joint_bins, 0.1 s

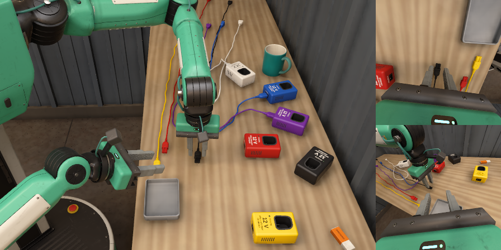R joints 59 12 -79 108 -138 42 23, 477 233 151, 22 86 -45, 97 -26 -1, 40. L joints 53 74 -66 118 -104 84 -10, 465 402 49, 0 0 -100, -78 -62 0, 26. Torso joints 653. Camera 928 -131 795, -50 54 -68, 73 68 0

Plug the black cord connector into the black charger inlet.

128 128 128 128 128 128 128 93 127 128 127 127 127 126 128 60 128
